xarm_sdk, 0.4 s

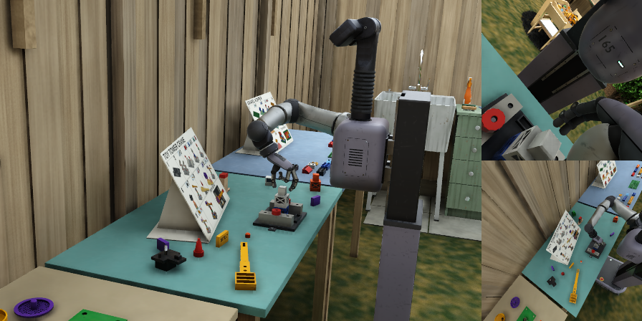R 280 20 120, 2 1 -100, -100 2 -2, 43, tips 13 11 105, 21 67 106, 6 67 106, -8 34 52. Base. Camera -130 1742 651, 30 -92 -25, -95 -32 4
arm.set_servo_cartesian([280.0, 20.0, 120.5, -178.9, 0.6, -91.0])
arm.set_gripper_position(454)
arm.move_thumb(12.9, 11.2, 104.5)
arm.move_index(20.5, 66.7, 105.5)
arm.move_middle(6.1, 66.9, 105.8)
arm.move_ring(-8.3, 34.1, 51.7)
base.move(0.0, 0.0, 0.0)

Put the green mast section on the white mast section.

arm.set_servo_cartesian([328.7, -13.9, 161.1, -179.4, 0.5, -117.0])
arm.set_gripper_position(481)
arm.move_thumb(13.0, 10.0, 104.5)
arm.move_index(20.5, 68.3, 105.4)
arm.move_middle(5.8, 68.3, 105.7)
arm.move_ring(-8.3, 34.1, 54.7)
base.move(-0.1, 0.0, 0.0)
